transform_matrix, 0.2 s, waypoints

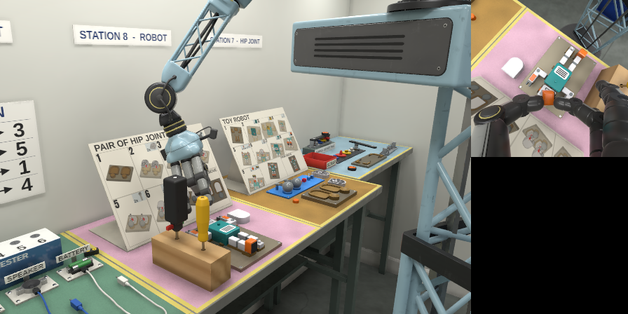R 553 244 132, -26 -33 -91, -84 53 5, 15, tips 0 -22 157, 30 94 177, 0 17 160, -30 94 176. Camera -384 599 510, 87 -42 -27, -43 -90 1
matrix: -0.469 -0.844 -0.261 0.553 -0.779 0.534 -0.329 0.244 0.417 0.049 -0.908 0.132; gripper: 0.015; thumb: 0.000 -0.022 0.157; index: 0.030 0.094 0.177; middle: 0.000 0.017 0.160; ring: -0.030 0.094 0.176

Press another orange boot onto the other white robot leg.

matrix: -0.334 -0.920 -0.203 0.542 -0.845 0.388 -0.367 0.228 0.417 0.049 -0.908 0.134; gripper: 0.001; thumb: 0.000 -0.012 0.153; middle: 0.000 0.000 0.151
